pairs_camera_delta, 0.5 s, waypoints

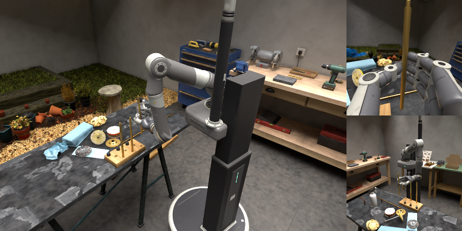R -208 -6 1548, -55 -41 73, 84 -29 46, 6, tips 0 -16 175, 30 14 178, 0 14 178, -30 14 178. Base. Camera 1024, 3 -86 -51

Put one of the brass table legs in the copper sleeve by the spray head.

position x=-27 y=-85 z=+71 rotation rx=+0.1 ry=+2.2 rz=-1.8 grip=-6 thumb thumb_x=+0 thumb_y=+23 thumb_z=-11 index index_x=+0 index_y=-13 index_z=-5 middle middle_x=+0 middle_y=-11 middle_z=-5 ring ring_x=+0 ring_y=-12 ring_z=-5 | base forward=+0 left=+0 turn_left=+0.0
